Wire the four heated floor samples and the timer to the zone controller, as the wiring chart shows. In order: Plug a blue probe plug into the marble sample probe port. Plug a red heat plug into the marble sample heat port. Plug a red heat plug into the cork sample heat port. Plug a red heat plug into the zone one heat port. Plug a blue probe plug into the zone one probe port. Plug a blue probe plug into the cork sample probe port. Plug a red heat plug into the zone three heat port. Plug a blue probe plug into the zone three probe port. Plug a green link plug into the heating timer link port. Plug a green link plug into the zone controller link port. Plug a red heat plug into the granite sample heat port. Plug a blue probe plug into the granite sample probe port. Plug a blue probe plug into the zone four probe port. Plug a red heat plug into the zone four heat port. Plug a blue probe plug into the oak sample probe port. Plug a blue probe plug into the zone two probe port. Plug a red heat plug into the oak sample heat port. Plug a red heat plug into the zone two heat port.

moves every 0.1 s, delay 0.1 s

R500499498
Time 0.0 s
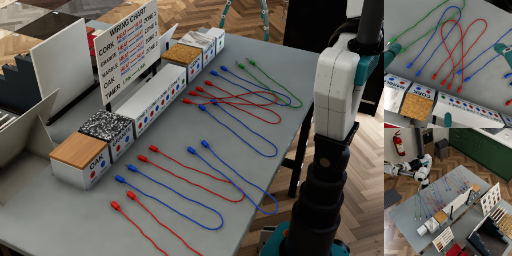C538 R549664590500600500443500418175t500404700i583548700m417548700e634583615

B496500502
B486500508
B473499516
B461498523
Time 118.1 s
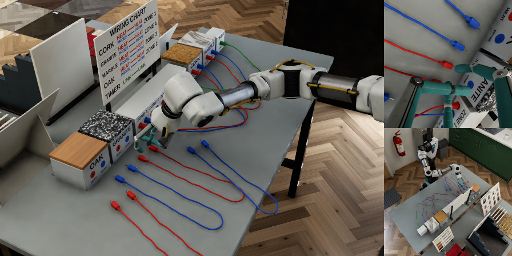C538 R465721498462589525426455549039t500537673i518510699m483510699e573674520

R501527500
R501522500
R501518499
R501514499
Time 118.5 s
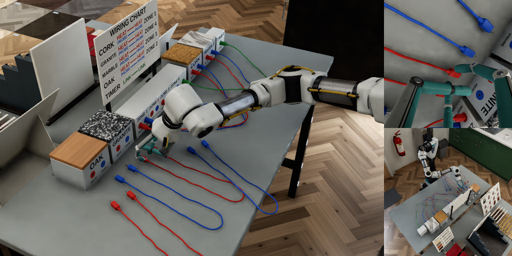C538 R466730498462589525426455549039t500537673i518510699m483510699e574678519

R500509498
hold
hold
R501499499
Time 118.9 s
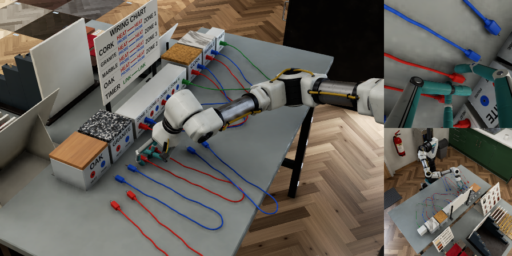C538 R465733498462589525426455549039t500537673i518510699m483510699e575679519

hold
Ri490494501m510494501
Rm509494501
Ri489494500m510494500
Ri491494498m507496499
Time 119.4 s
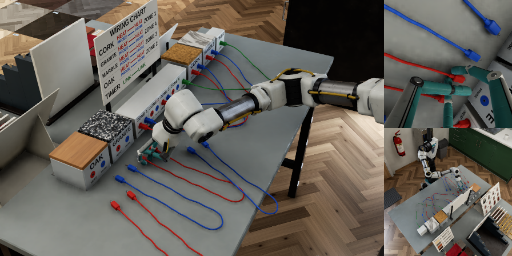C538 R465733498462589525426454549026t500537673i509506701m491505700e575679519

Ri489493497m509495498
Ri487491496m511494498
Ri486491495m513493497
Ri485492494m515494495
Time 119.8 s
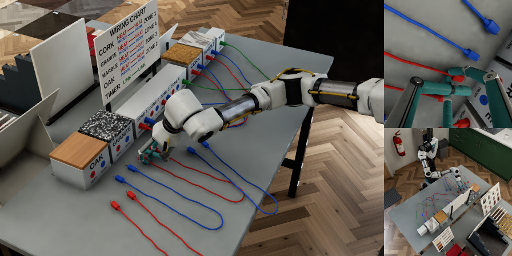C538 R465732498462589525426454549022t500537673i507502701m492503701e575679519

Ri484494493m516495493
Ri485497494m515497494
Ri485500494m515500494
Ri485502494m515501494
hold
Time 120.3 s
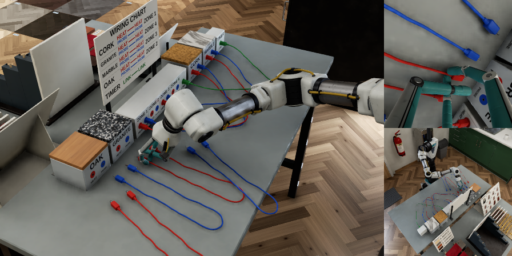C538 R465732498462589525426454549022t500537673i507502700m493503700e575679519

hold
R500492499
R500483499e498490503
R496470498500498500500
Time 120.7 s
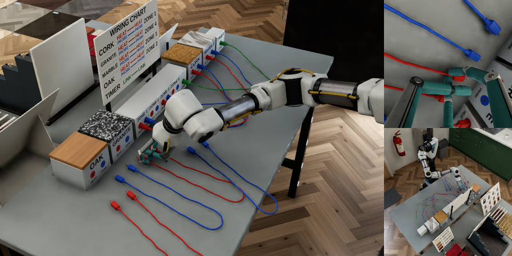C538 R466732498462589525426455549023t500537673i507504699m493505700e574678519

R493465497501496500500
R483475495500493500500
R476491495500491500500
R475502498500493500500
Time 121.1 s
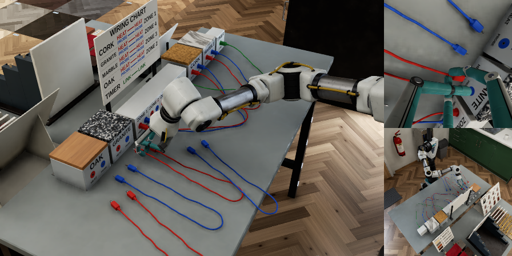C538 R463723497461589524424454546023t500537673i507504699m493505700e572674519

R480505502
R489502503
hold
hold
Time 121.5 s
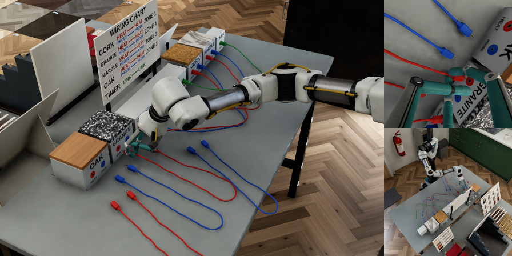C538 R455724497460589521421455541023t500537673i507504699m493505700e568673516

hold
hold
R499500499501501501500
R497500500501502502500
R495500500501503503500
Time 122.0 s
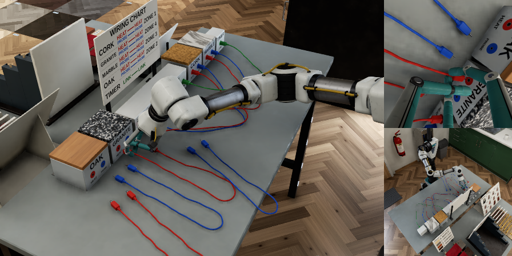C538 R455724498460589522421454541023t500537673i507504699m493505700e568673516

R494499502501503503500
R492499503
R490498504501501501500
R489497504
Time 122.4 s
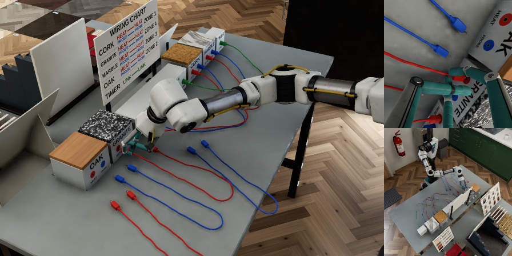C538 R453724499458587524424452543023t500537673i507504699m493505700e567674515

R488495506
R488495507
R487496508
hold
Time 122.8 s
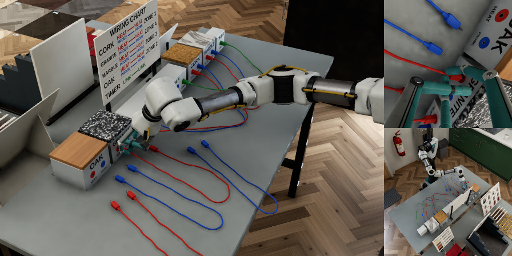C538 R449724501458588524424452543023t500537673i506496697m492496698e565673513

Ri499515504m504515503
Ri499517505m502516505
Ri500518505
R495498503i502519505m501517504
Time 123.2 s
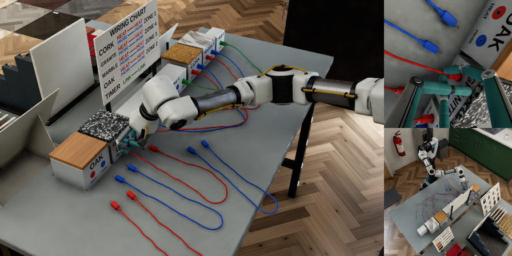C538 R448723501458588524424452543024t500537673i507495698m492495699e564673512

R495499503i505521505m500518503
R498500501i507522505m499518503e501497502
R502500499
R504501497
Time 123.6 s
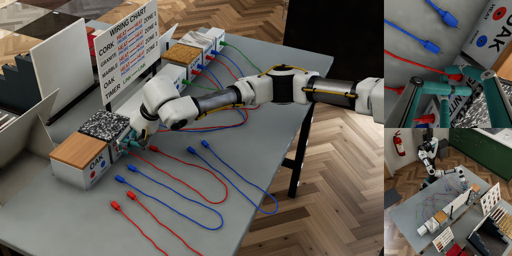C538 R449724501459588524424452543023t500537673i508499700m491499700e565672513

R505500496
R503500497i497503499m504502498
R501499499i494500497m507499496
Ri492497496m509497495
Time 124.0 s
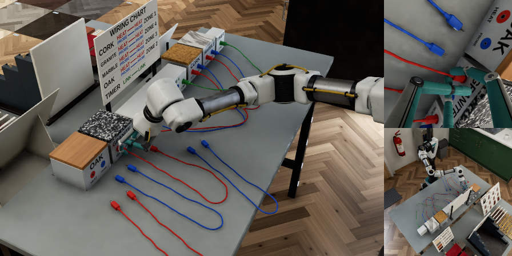C538 R450724500458587524424451543024t500537673i507504700m491505700e566673514

Ri491496496m511496495
Ri490496496m513495495
Ri504504498m500502497
Ri506506498m494506498
Ri506507498m494507498
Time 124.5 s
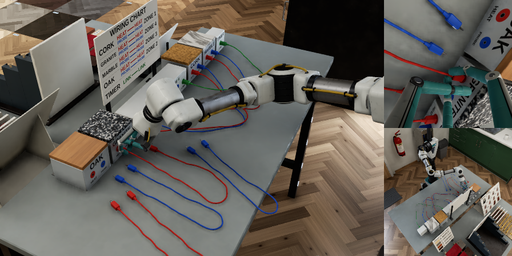C538 R450724500458587524424451543026t500537673i509506697m491506697e566673514

Ri510508500m489508501
Ri507503502m493503502
Ri504500502m497500502
Ri500498502
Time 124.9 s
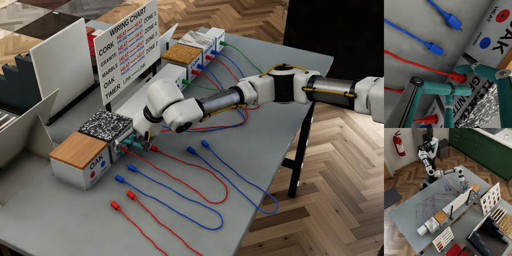C538 R450724500458587524424451543041t500537673i519511699m482511699e566673514

Rm501498501
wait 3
R505492497
R510485496500501500500
R523479497500503500500
